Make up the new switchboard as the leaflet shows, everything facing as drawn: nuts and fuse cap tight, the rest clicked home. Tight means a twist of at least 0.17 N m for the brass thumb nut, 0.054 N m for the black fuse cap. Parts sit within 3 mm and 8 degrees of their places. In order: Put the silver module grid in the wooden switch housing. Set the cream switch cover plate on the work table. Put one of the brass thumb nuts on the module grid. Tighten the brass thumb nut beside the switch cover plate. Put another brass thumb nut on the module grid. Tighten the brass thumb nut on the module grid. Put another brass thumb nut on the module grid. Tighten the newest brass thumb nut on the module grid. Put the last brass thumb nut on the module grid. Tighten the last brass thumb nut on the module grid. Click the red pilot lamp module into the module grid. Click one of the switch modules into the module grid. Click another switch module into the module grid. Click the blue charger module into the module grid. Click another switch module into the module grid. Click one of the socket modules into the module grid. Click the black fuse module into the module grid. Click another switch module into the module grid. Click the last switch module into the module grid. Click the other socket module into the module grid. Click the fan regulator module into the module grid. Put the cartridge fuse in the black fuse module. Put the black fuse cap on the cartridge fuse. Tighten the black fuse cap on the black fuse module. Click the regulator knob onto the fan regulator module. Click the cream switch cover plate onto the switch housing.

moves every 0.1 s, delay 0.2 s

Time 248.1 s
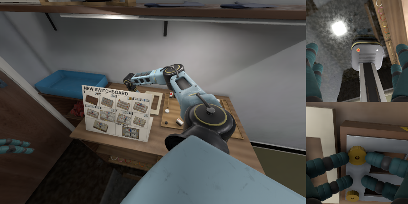C546 R468648389502600508401500514019t518483609i519518609m481514607r481486607e527564346 L385590268500600500559500581112t519566631i519434631m481434631r481566631e401528193 E446546

hold
hold
Ri500497498m500501500r500499500
R501499499500498500500t500501499i500498499
R500499499500496500500t500500499i500499500m500499500r500501500
R499499499500488500500t500498500i500502500m500502500r500498500
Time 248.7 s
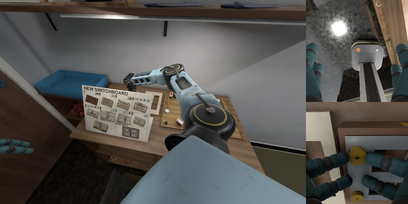C546 R468648389502600508402500520019t518483609i519518609m481514607r481485607e527564346 L385590268500600500559500581112t519566631i519434631m481434631r481566631e401528193 E446546

R497499500500479500500t500496500i500504500m500504500r500496500
R495498499500464500500t500494500i500506500m500508501r500493501
R492498498500448500500i500506500r500493501
R490498495500436500500t500497500m500505501
R490498493500429501500i500501500m500503501
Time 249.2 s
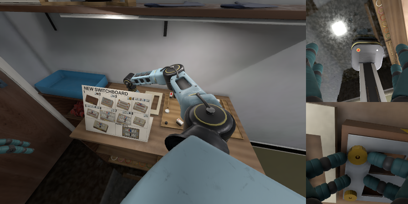C546 R467648389501600508400501500026t518479609i519521609m481518608r481482608e527564346 L385590268500600500559500581112t519566631i519434631m481434631r481566631e401528192 E446546

R491499491500426500500i500499500r500498501e497499500
R493499490500425500500
R494499488500425500500
R496499487500425500500
R499499486500425500500
